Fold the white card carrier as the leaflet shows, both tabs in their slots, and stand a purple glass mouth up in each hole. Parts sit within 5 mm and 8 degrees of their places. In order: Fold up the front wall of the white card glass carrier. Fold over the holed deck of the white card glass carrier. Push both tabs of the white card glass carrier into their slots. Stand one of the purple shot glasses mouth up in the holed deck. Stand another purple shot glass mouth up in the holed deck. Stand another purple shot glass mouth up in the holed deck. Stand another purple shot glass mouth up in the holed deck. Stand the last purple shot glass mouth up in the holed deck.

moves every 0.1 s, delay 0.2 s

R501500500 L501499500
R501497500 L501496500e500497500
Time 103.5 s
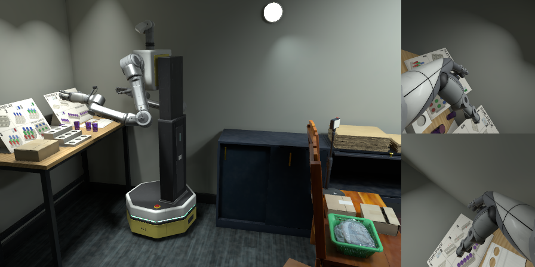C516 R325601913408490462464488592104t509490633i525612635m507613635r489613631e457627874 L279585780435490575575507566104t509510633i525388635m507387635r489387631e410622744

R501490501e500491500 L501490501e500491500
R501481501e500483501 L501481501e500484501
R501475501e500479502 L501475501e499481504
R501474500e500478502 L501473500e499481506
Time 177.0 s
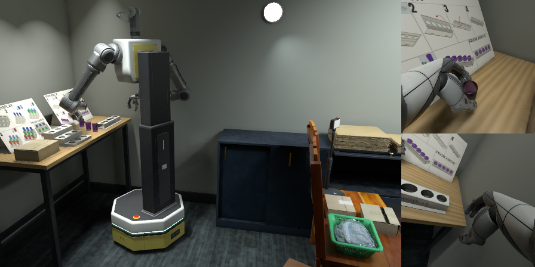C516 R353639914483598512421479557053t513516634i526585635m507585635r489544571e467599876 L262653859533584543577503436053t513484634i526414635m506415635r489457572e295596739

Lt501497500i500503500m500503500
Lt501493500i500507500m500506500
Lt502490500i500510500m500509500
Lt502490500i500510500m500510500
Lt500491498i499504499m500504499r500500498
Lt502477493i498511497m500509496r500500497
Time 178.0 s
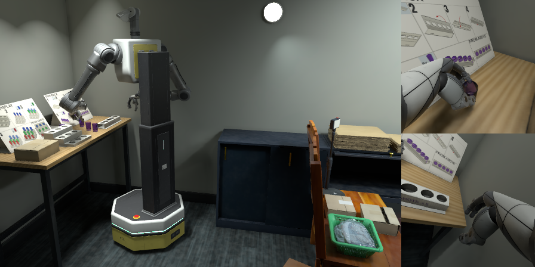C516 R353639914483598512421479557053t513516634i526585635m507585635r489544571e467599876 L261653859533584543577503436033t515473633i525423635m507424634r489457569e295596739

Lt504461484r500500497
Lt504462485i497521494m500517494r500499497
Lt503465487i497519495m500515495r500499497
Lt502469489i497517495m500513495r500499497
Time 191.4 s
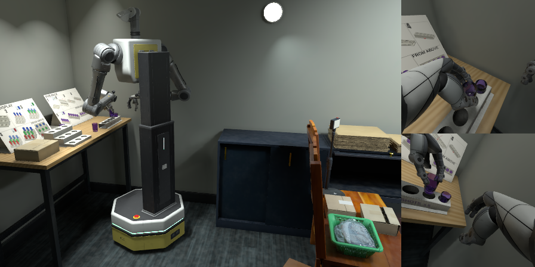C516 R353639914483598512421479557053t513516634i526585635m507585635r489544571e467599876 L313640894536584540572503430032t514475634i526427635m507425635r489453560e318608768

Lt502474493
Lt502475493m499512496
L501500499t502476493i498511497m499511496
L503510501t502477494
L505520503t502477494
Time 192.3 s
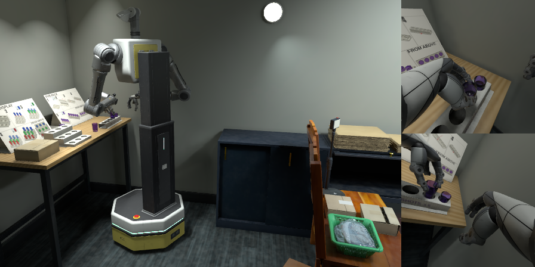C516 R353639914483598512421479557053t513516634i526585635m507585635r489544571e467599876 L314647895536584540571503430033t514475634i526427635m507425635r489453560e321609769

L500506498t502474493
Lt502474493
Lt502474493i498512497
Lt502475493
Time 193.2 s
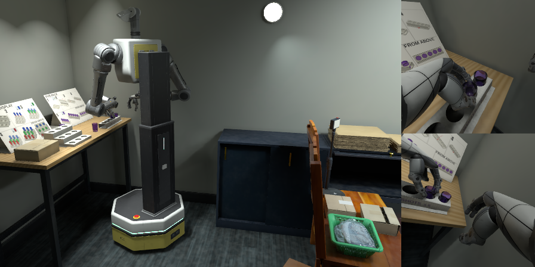C516 R353639914483598512421479557053t513516634i526585635m507585635r489544571e467600876 L314652896536584541572504430033t514475634i526427635m507425635r489453560e323609769

L501503497t500501500i499499500m500499501
L500500496t500503500i500497500m500497501
L497488493t499506500i500491500m499493501r500501503e491498495
L493474489t499508500i499487500m499488501r500503507e484496491
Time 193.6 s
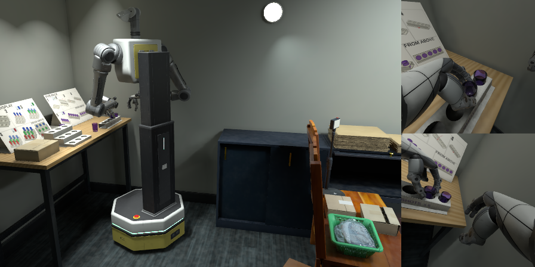C516 R353639914483598512421479557053t513516634i526585635m507585635r489544571e467600876 L314652895535584541572504430037t514477634i527425635m508423634r489453560e323610769

L490464484t499509500i499488500m499488501r500503507e480495486
L488465477t498510500i499490500m500490500r500502507e479495481
L487470465t498510500i500492500m500491500e480495470
L486477454t499509500i500492500m500492500r500500503e482495458
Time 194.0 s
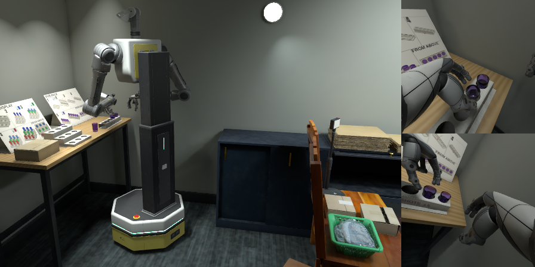C516 R353639914483598512421479557053t513516634i526585635m507585635r489544571e467599876 L312644891535584541572504430057t513485634i526412636m507412636r489456566e319609765

L485483447i500495500m500495500e484493450
L485487445e485490447
L485491444e486487445
L484494443
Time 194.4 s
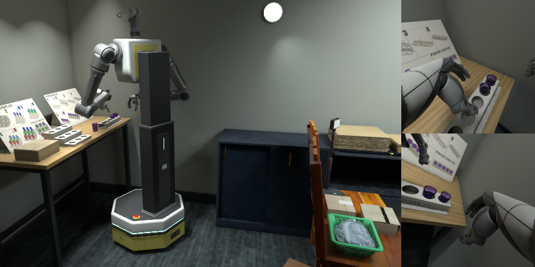C516 R353639914483598512421479557053t513516634i526585635m507585635r489544571e467599876 L306634874535584541572504431078t511496634i526402636m507402636r489456571e312607748

L484497443
L484500443
L485503443500501499500
L485506444
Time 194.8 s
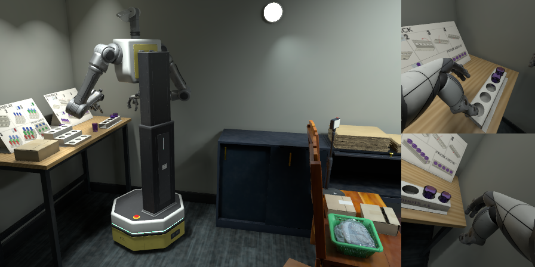C516 R353639914483598512421479557053t513516634i526585635m507585635r489544571e467599876 L300631851535584541572504430080t511497634i526401636m507401636r489456571e309601725

L485509445500501500500
L485512447
L488512454
L490511463
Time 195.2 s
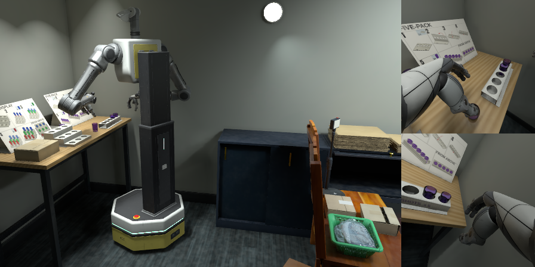C516 R353639914483598512421479557053t513516634i526585635m507585635r489544571e467599876 L294633827536584541571503430080t511497634i526401636m507401636r489456571e309590702

L495507479
hold
L501500500
hold
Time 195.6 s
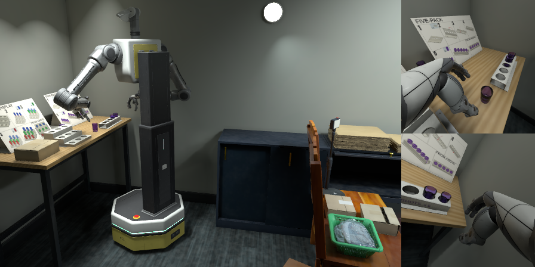C516 R352639914483598512421479557053t513516634i526585635m507585635r489544571e467599877 L290638812536584541571504430080t511497634i526401636m507401636r489456571e311580690

hold
L501499499
hold
hold
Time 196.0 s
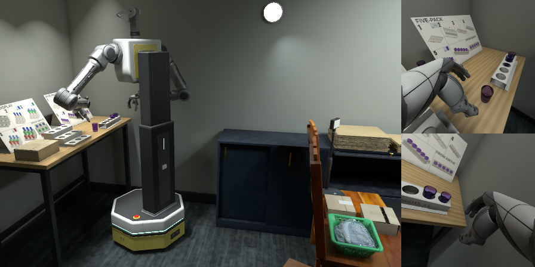C516 R352639914483598512421479557053t513516634i526585635m507585635r489544571e467599877 L290638812536584540571503430080t511497634i526401636m507401636r489456571e311580690

hold
L501500501
hold
hold
hold
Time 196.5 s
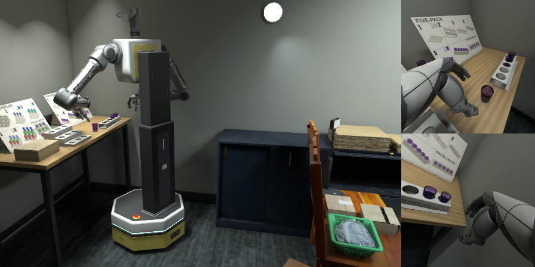C516 R352639914483598512421479557053t513516634i526585635m507585635r489544571e467599876 L290638812536584540571503430080t511497634i526401636m507401636r489456571e311580690

L508506509t500498500i500502500m500503500e501509508
L515513519t501494500i500506500m500507500e507521517
L520519524t501491500i500509500m500510500
L520521524t502489500i500510500m500510500
L517522519t501497500i500504500m500505500
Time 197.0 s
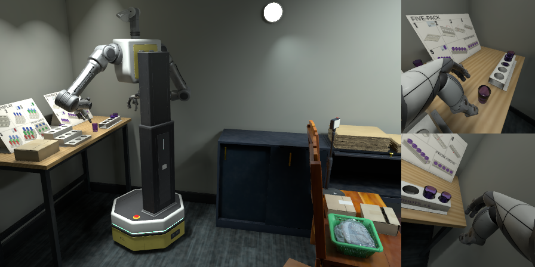C516 R352639914483598512421479557053t513516634i526585635m507585635r489544571e467600877 L292641816536584540571503430075t511495634i526404636m507404636r489456571e312584693

L511520513t500497500i500504500m500503500
L507515506t500498500m500502500
L505510503t501487498i499507499m500507498r500500498
Lt500499500i500501500m500501500r500500501
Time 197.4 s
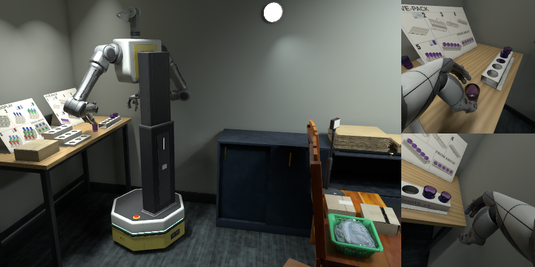C516 R353639914483598512421479557053t513516634i526585635m507585635r489544571e467600877 L299650824536584540571503430058t512487634i526412636m507413636r489456571e318594701

Lt500501500m500498500r500500501
hold
hold
Lt500498500i500502500m500502500
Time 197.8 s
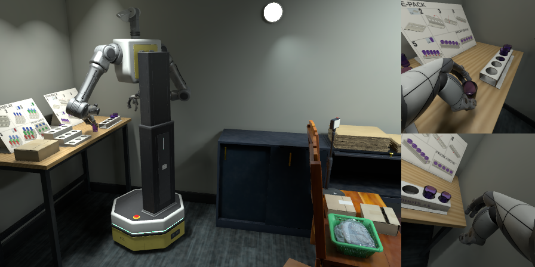C516 R353639914483598512421479557053t513516634i526585635m507585635r489544571e467600877 L300653825536584540571503430051t513483634i525416636m507416635r489456571e320596703

Lt501495500i500506500m500506500
Lt501492500i500509500m500509500
Lt502490500m500510500
Lt501492500i500506500m500505500
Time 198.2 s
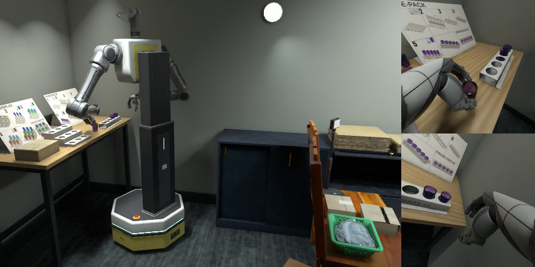C516 R352639914483598512421479557053t513516634i526585635m507585635r489544571e467600877 L300653825536584540571503430046t513480634i525419636m507418635r489456572e320596703

Lt500502500i500502500m500501500
Lt501486497i499509498m500507498r500500498
Lt503469490i498517495m499515494r500500497
Lt505457482i497522492m499520491r500500497
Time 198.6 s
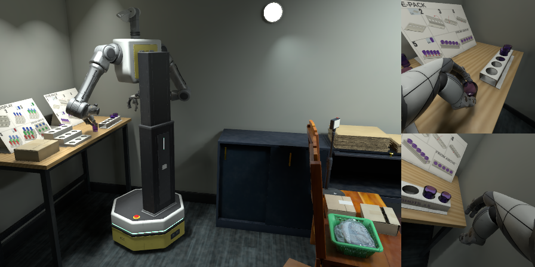C516 R352639914483598512421479557053t513516634i526585635m507585635r489544571e467600877 L300653825536584540571503430037t514477634i526424636m507423636r489456572e320596703

Lt505458483r500500497
Lt505458483i497523493m500521492r500500497
Lt504459483i498523493m500520492r500500497
Lt504462485i498521494m500519493r500500497
